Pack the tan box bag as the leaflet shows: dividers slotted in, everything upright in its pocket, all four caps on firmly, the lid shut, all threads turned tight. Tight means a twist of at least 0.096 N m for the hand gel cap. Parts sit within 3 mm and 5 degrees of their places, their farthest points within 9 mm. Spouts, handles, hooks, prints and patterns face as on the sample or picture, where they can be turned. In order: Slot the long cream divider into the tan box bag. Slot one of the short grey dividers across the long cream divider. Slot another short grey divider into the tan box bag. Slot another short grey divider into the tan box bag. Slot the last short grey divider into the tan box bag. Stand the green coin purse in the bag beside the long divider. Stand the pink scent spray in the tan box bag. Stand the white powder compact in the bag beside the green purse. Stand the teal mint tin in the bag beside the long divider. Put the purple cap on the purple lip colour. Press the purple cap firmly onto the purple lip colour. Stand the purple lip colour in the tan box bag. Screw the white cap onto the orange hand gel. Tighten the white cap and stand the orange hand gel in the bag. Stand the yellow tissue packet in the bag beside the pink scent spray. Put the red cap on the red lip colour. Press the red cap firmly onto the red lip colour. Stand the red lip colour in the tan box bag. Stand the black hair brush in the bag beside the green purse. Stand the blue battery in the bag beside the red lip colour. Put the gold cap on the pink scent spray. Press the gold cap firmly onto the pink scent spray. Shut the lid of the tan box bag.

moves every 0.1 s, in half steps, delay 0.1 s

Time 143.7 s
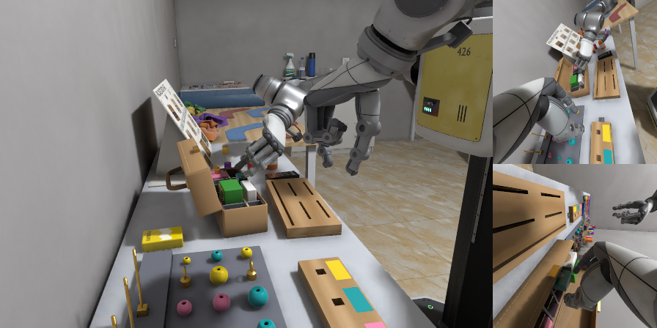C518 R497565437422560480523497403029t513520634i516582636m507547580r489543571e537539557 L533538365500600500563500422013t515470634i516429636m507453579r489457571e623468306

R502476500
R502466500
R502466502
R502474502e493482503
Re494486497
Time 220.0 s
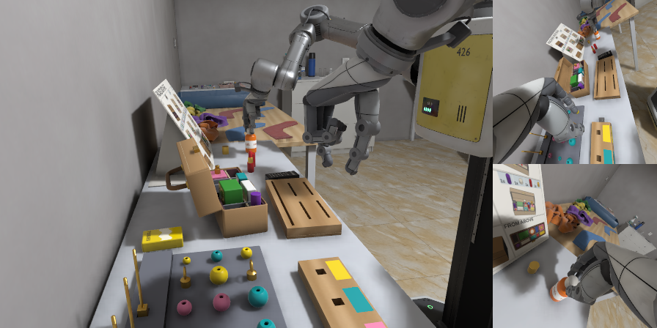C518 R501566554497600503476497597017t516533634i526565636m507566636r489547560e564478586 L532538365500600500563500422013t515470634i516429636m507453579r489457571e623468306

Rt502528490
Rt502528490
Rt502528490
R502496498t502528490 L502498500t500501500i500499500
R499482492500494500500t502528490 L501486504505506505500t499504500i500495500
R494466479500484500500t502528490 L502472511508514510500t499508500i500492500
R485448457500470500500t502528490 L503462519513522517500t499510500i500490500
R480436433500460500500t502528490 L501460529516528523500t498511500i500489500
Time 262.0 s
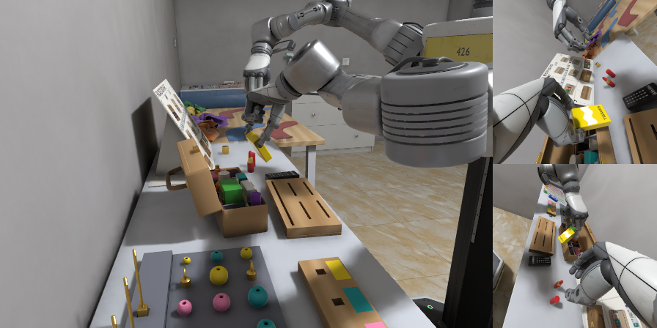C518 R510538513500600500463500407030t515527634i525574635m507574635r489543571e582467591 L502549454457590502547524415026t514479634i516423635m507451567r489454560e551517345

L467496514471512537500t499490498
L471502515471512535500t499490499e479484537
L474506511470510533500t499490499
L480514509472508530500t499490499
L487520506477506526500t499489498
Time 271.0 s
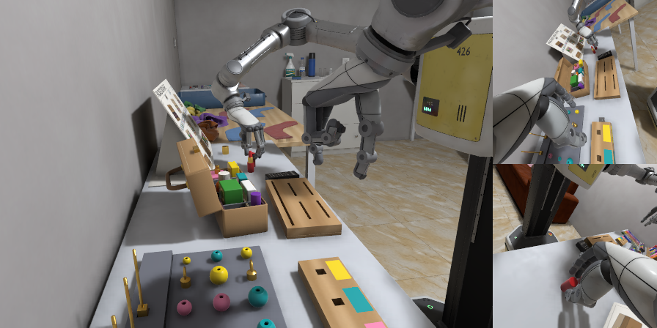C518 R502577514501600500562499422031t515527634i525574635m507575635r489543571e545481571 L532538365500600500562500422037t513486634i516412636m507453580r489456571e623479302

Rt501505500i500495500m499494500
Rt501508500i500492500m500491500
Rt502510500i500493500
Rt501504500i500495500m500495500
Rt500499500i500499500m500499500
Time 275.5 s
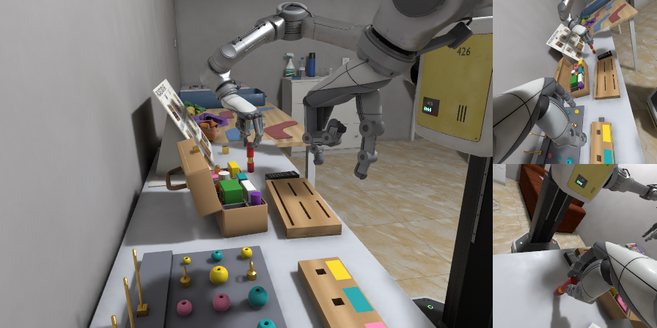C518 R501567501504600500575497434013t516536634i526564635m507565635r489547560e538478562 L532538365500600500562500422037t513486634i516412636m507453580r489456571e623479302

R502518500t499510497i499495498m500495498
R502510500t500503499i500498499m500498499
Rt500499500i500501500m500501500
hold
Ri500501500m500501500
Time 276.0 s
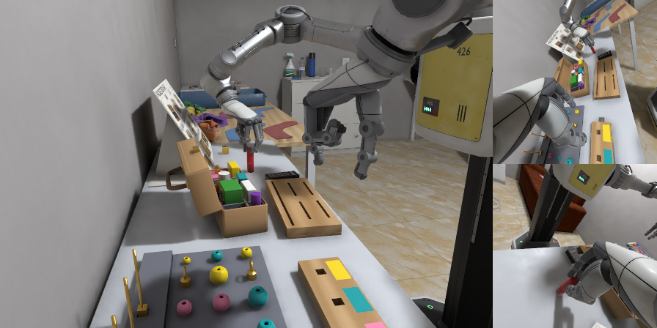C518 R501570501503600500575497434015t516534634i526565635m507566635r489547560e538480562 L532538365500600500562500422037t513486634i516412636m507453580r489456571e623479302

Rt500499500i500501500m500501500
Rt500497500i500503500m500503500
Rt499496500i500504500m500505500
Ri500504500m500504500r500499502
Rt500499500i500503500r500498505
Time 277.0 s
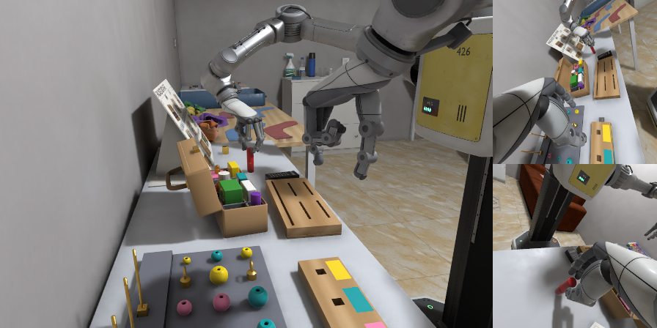C518 R501568500502600500575499434025t515530634i526571635m507571635r489543569e538479562 L532538365500600500562500422037t513486634i516412636m507453580r489456571e623479302

R502486502
hold
hold
R502500500t500501500i499498500m500499500
Rt501504500i499495500m500495500
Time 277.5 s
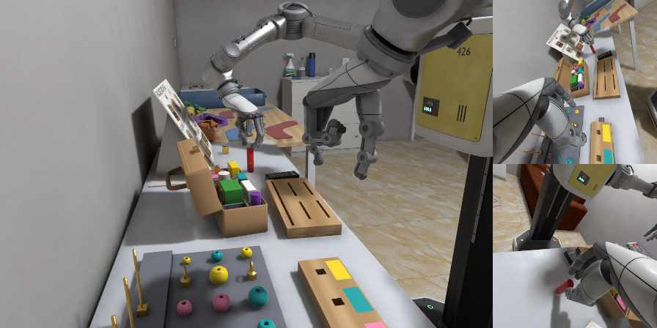C518 R501565501500600501575500434025t515530634i526571635m507571635r489543571e540477563 L532538365500600500562500422037t513486634i516412636m507453580r489456571e623479302

Ri500495500
Rt501504500i500495500m500495500
Rt500503500i500495500m500495500
Rt500503500i500495500m500495500
Rt500503500i500495500m500495500
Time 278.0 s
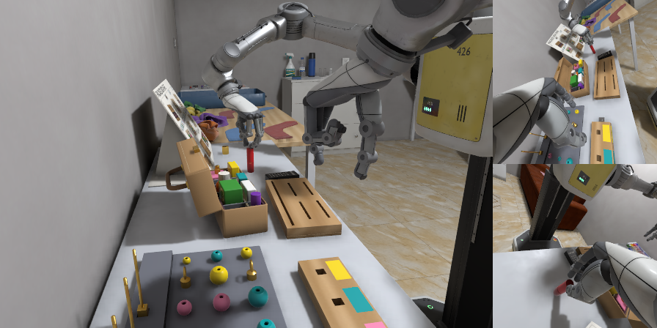C518 R501565501500600501575500434011t516536634i526562636m507563635r489543571e540477563 L532538365500600500562500422037t513486634i516412636m507453580r489456571e623479302

Rt500503500i500495500m500495500
Rt500503501i500494500m500495500
Rt500503501i500495500m500495500
Rt501504500
Rt501506500
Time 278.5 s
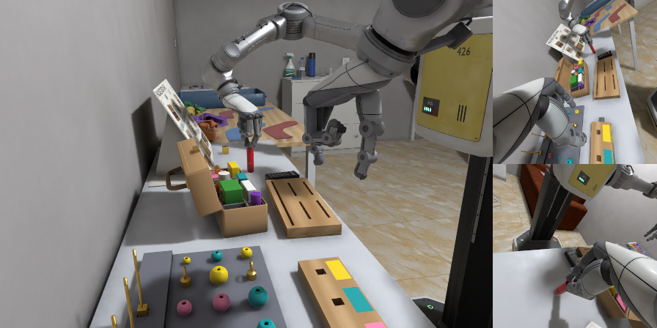C518 R501565501500600501575500434000t517540635i526556636m507556635r489543571e540477563 L532538365500600500562500422037t513486634i516412636m507453580r489456571e623479302

Rt500503499i500499499
R502502500t501507497i499496498m499496498r500500499
R502504500t501513495i498493497m499494497r500500497
R502508500t501513496i498494498m499494497r500500497
R502512500t500503500i499498500m500499500r500500497e493504493
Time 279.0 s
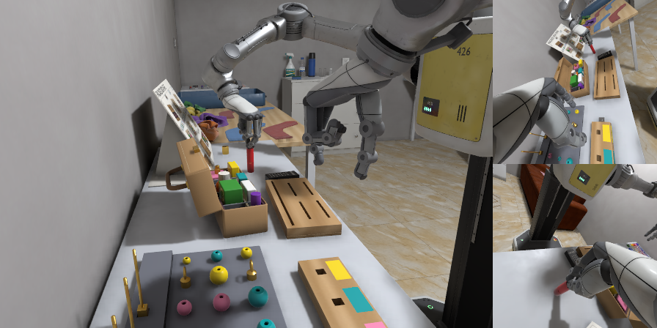C518 R501566501500600501575500434000t518545634i526554635m506553634r489543569e539478563 L532538365500600500562500422037t513486634i516412636m507453580r489456571e623479302

R502516502t500505499i499497499r500500497e492506490
R500522502t501511496i498495498m500496498r500500497
R500528502t501516494i498493497m500493496r500500497
R500532502t501516494r500501497
Rt501516494m499495497r500501497
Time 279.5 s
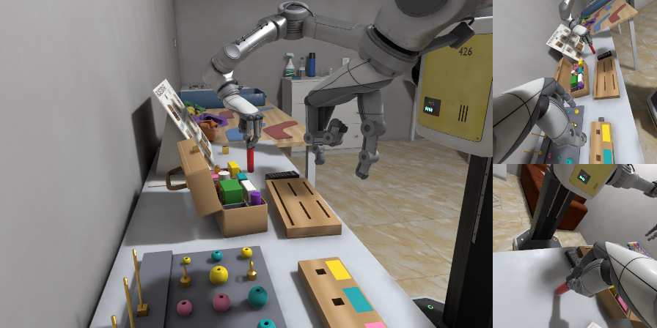C518 R501566501500600501575501434000t518545634i525554635m507552634r489544564e539477562 L533538365500600500562500422037t513486634i516412636m507453580r489456571e623479302

Rt501515494
R500524502t501516494r500501498
R500516502t501516494
R500504502498500500500t501516494r500501499
R502492502t501515494r500501499
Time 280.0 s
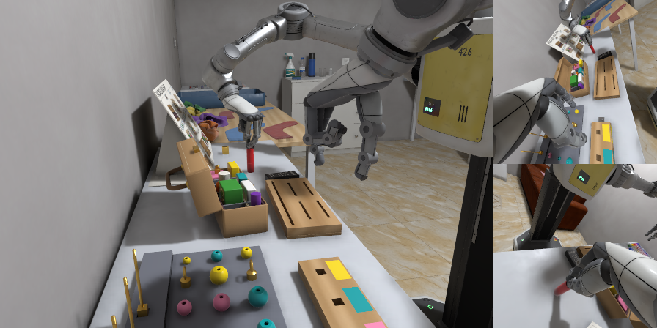C518 R501566500500600501575500434000t518546634i525554635m506551634r489545561e539478562 L532538365500600500562500422037t513486634i516412636m507453580r489456571e623480302

R502484502t500507497i499499499m500502500r500500502
R504476503t498492499i501511501m501514501r500499506e502486498
R504478501t497482501i500513500m501522502
R504482501t497481501i501515500r500499506
R502488500i500512500r500499505
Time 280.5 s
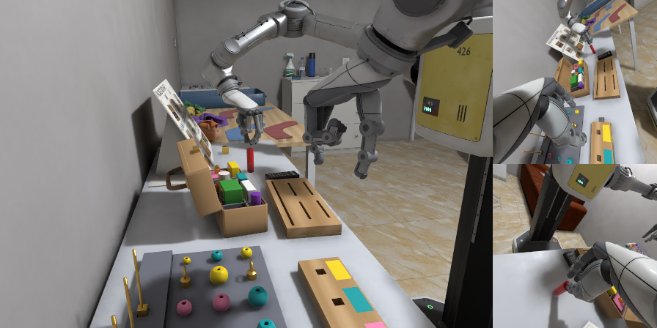C518 R501562501500600500575500434022t515532634i526567636m507571636r489545567e540475563 L533538365500600500562500422037t513486634i516412636m507453580r489456571e623479302

Ri500507500m500503500r500499504
R502496502
hold
R502498500
hold
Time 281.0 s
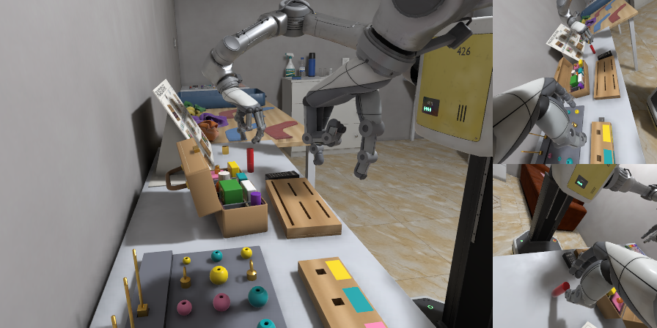C518 R501561501500600500575500434031t515527634i526574636m507574636r489544571e541475563 L532538365500600500562500422037t513486634i516412636m507453580r489456571e623479302

hold
hold
R502500500500490500500
R504500501500480500500
R504500501500474500500
R502498500500472500500
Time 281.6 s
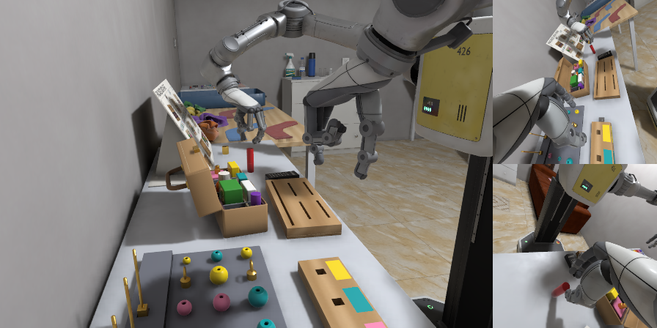C518 R501561501500600500582500443031t515527634i526574636m507574636r489544571e539476561 L532538365500600500562500422037t513486634i516412636m507453580r489456571e623479302

R502498500500476500500
R504500501500482500500e489500482
R504500501500490500500
hold
hold
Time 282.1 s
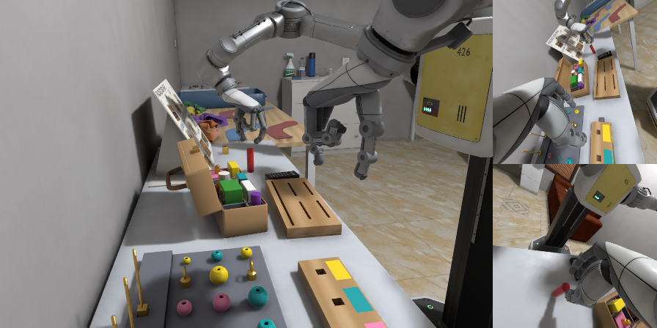C518 R501561500500600500589500455031t515527634i526574636m507574636r489544571e537476559 L532538365500600500562500422037t513486634i516412636m507453580r489456571e623479302

hold
R502518500500500502500
R500536500500498502500
R500540500
R500534500
R502520500
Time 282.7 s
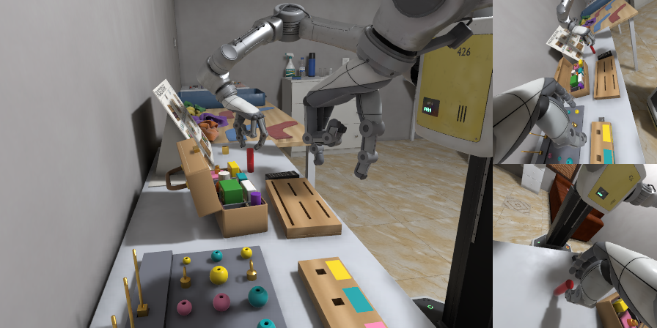C518 R501568500500600500590500456031t515527634i526574636m507574636r489544571e535480558 L532538365500600500562500422037t513486634i516412636m507453580r489456571e623479302

hold
hold
Rt500501501i500497500m500498500
Rt501505501i500494500m500494500
Rt501508500i500491500m500491500
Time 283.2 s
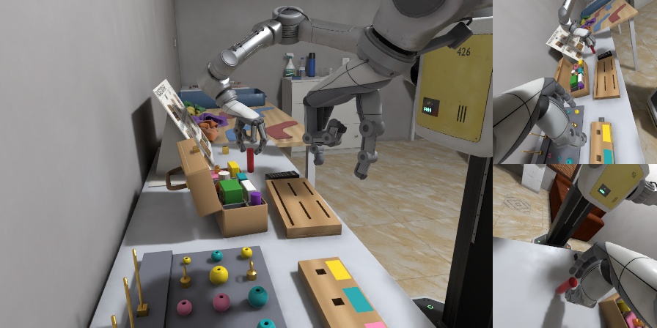C518 R501570500500600500590500456030t515527634i526573636m507573636r489544571e535481558 L532538365500600500562500422037t513486634i516412636m507453580r489456571e623479302

Rt501508500i500494500m500494500
Rt501506500i500494500m500494500
Rt500501500i500497500m500498500
Rt500506497i499495498m499497498r500500499
Rt501514495i498493497m499495497r500500497
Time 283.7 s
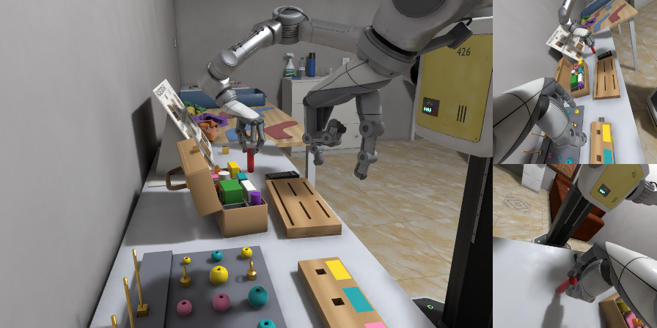C518 R501570500500600500590500456015t516533635i526565636m507565636r489544571e535481558 L532538365500600500562500422037t513486634i516412636m507453580r489456571e623479302

Rt502518494i498492497m499493497
Rt501517495r500500497
R502496500t501516495i498491497r500500497
R502486500t501515495r500500497
R502474500t501515495r500500497e503486496
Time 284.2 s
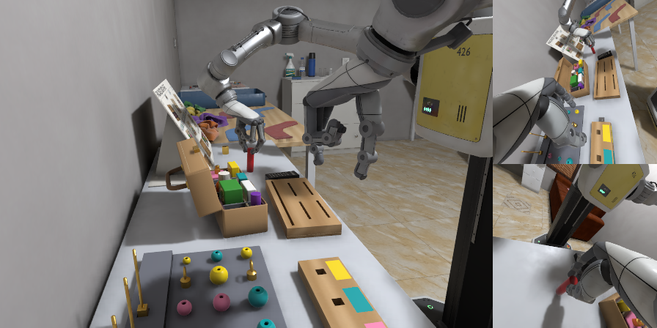C518 R501569500500600500590500456012t516536634i525565636m506563635r489544566e535480558 L532538365500600500562500422037t513486634i516412636m507453580r489456571e623479302

R504468503t501515495i499490497r500501497e503484496
R504472503t500515495r500501497e502488498
R502482500t500515495r500501497
Rt500515495r500501498
Rt500515495
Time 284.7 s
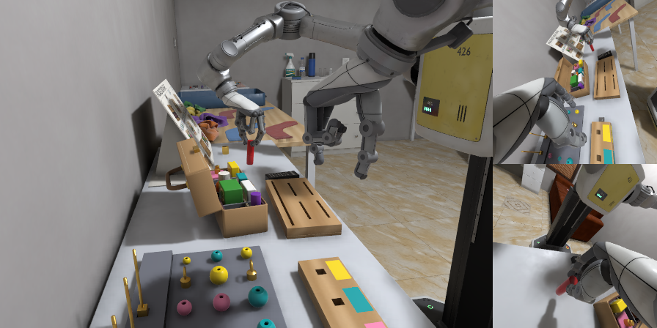C518 R501563500499600500590500456012t516536634i526565636m506563635r489545561e536477558 L532538365500600500562500422037t513486634i516412636m507453580r489456571e623479302

Rt500515495r500502499
Rt500515495
Rt500515495
R502494500t500515495
R501476492500494500500t500515495
R498452479500486498500t499515495
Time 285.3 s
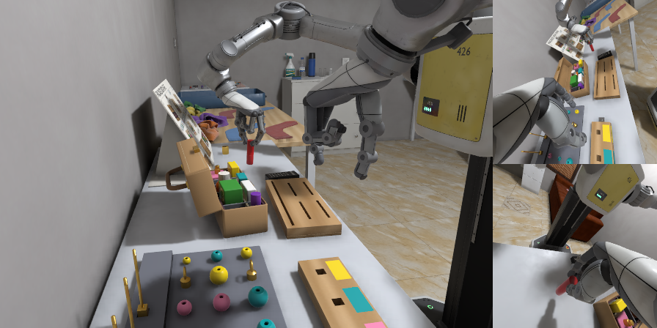C518 R501563500500600500590500456012t516536634i526565636m506563635r489547560e536477558 L532538365500600500562500422037t513486634i516412636m507453580r489456571e623479302

R494434452500476498500t499515495e477478447
R491428425502470498500t499515495e468476421
R487434404502466498500t499515495e459482399
R485444394503464496500t499515495e460492387
R486454388503464496500t499515495e460500375
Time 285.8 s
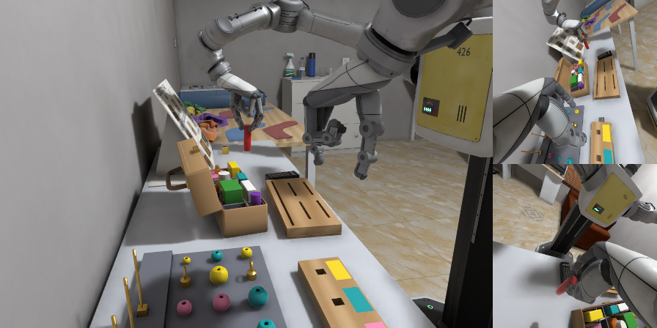C518 R498547483501600501598499480012t516536634i526565636m506563635r489547560e529471538 L532538365500600500562500422037t513486634i516412636m507453580r489456571e623479302

R486468386502462498500t499515495e465510366
R484488385500462498500t499515495i497490496e471522359
R485508390500462498500t499515495e477538358
R488534410500466498500t499515495i498490496e486548377
R493554438500470498500t499515495e491554403
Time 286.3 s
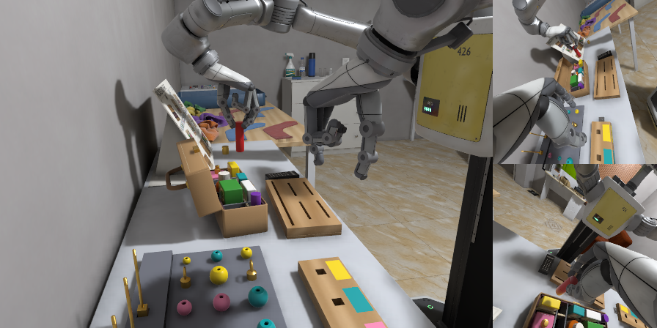C518 R494543453504600504599496514012t516536634i525565635m506563635r489547560e522477504 L532538364500600500562500422037t513486634i516412636m507453580r489456571e623479302

R496554469500480500500t498515495
R500544490t498515495m501495498
R502524500500498502500t498515495
Rt498515495
R502500502t498515495
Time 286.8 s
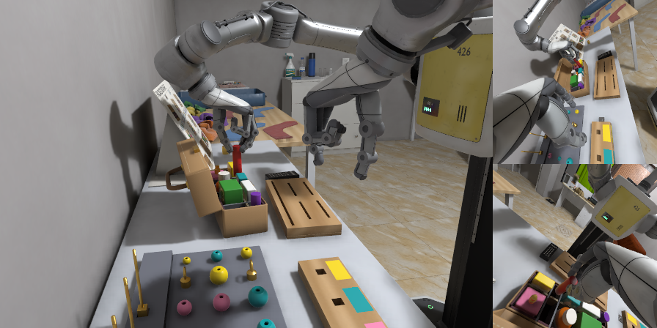C518 R493554446504600505596495526012t516536634i526564635m507563635r489547560e521484496 L532538365500600500562500422037t513486634i516412636m507453580r489456571e623479302

Rt498515495
Rt498515495
Rt498515495
Rt498515495
Rt498515495
R503498505t498515495
Rt498515495
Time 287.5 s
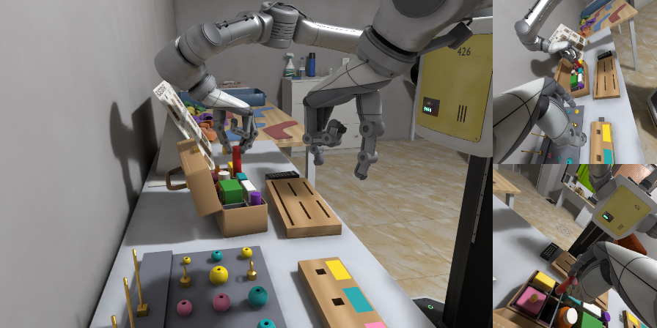C518 R493554446504600505597495526012t516535634i526564635m507563635r489547560e521484496 L532538365500600500562500422037t513486634i516412636m507453580r489456571e623479302

R503498505t498515495
Rt498515495
Rt498515495
Rt498515495
R502500502496500499500t498515495
R503506505492500501500t498515495
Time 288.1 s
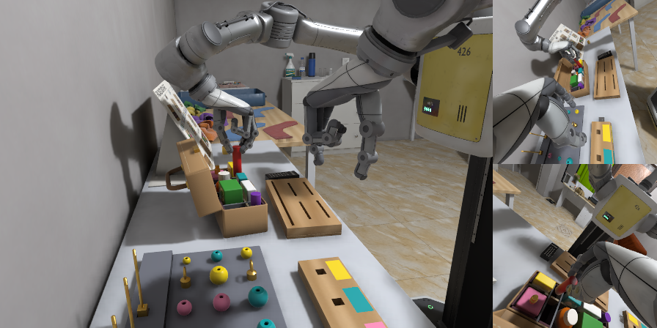C518 R493554446504600504597495526012t516535634i526564635m507563635r489547560e521484497 L532538365500600500562500422037t513486634i516412636m507453580r489456571e623479302

R503512507t498515495
R503516505496500501500t497515495
R502522502t497515495
R502530500t497515495e499518492
R502536500t497515495e499520486
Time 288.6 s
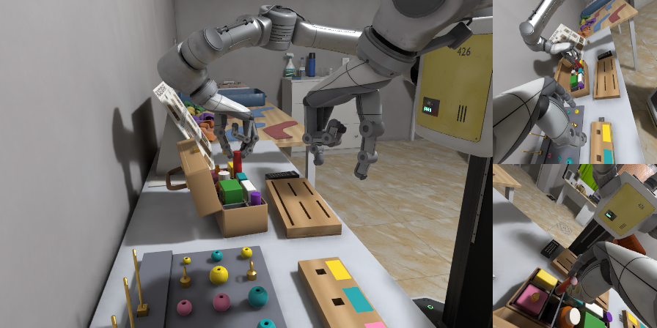C518 R493559447504600500597496526012t516535634i526564635m507563635r489547560e520487499 L532538365500600500562500422037t513486634i516412636m507453580r489456571e623479302

R502536502t497515495
R504532503t497515495
R504526503t497515495
R504520503t497515495i498491497
R502514502t497515495
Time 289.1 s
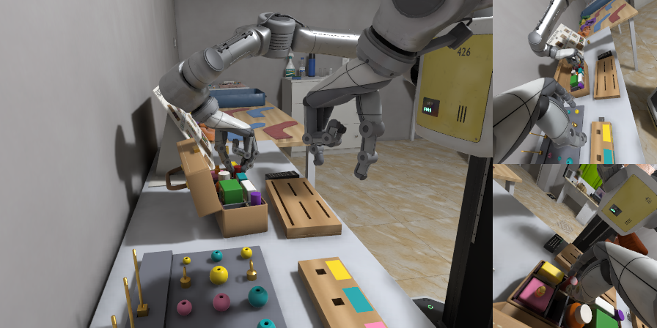C518 R493567446504600500597496526012t516535634i526564635m507563635r489547560e520492498 L532538365500600500562500422037t513486634i516412636m507453580r489456571e623479302

R502508502t497515495
Rt497515495
Rt497515495
Rt497515495
Rt497515495
Rt497515495
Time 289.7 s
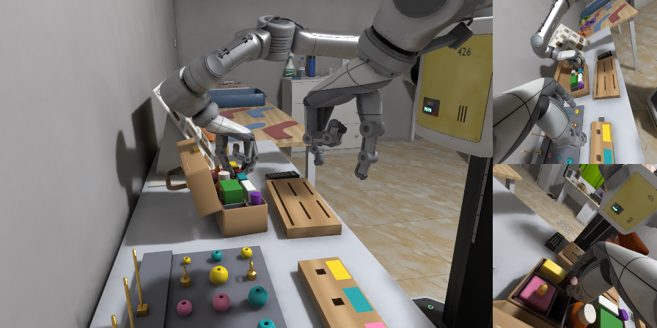C518 R493569446504600500597496526012t516535634i526564635m507563635r489547560e520492498 L532538365500600500562500422037t513486634i516412636m507453580r489456571e623479302

Rt497515495
R502498502t497515495
Rt497515495
Rt497515495
Rt497515495
Rt498509497i499494498m500497498
Rt500502500i500499500m500499500
Rt500499500i500501500m500501500
hold
Ri500501500m500501500
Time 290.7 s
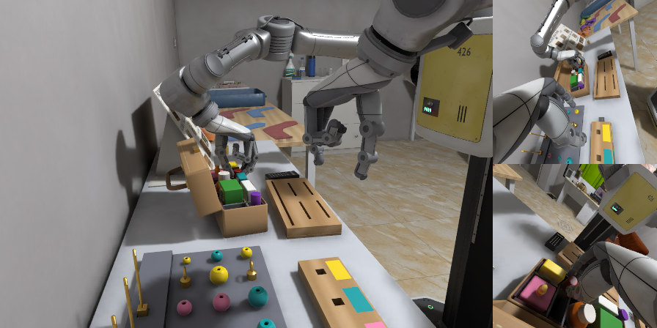C518 R493569446504600500597496526016t516533634i526566635m507564635r489547560e520492498 L532538365500600500562500422037t513486634i516412636m507453580r489456571e623479302

Rt500499500i500501500m500501500
Rt499496500i500504500m500505500
Rt499494500i499506500m500508500r500498504
Rt499496500r500499505
Rt500499500i500502500m500503500r500499506
Rt500501500r500499506
Rr500499505
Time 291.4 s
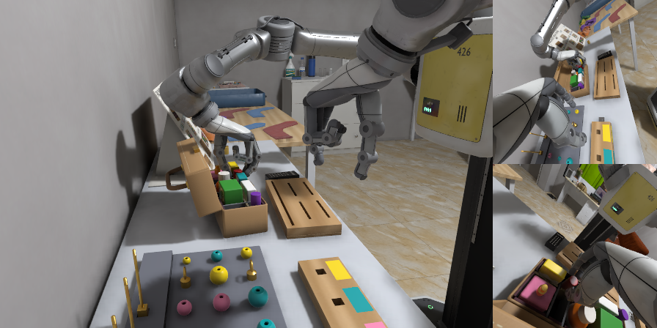C518 R493569446504600500597496526028t515528634i526572635m507573635r489545566e520492498 L532538365500600500562500422037t513486634i516412636m507453580r489456571e623479302

Rr500498504
Rr500499502
hold
R502494502
R502482502
